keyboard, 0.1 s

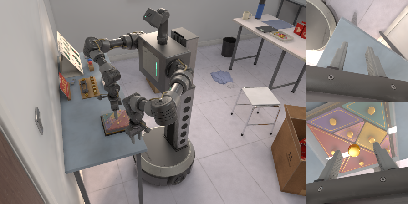R -244 1013 1124, 0 100 1, -22 0 98, 63. L -94 1010 893, 0 100 0, -76 0 -64, 37. Base. Camera 1096, 0 63 78, 100 0 0

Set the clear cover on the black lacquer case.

R> d1 r16 w12 z7
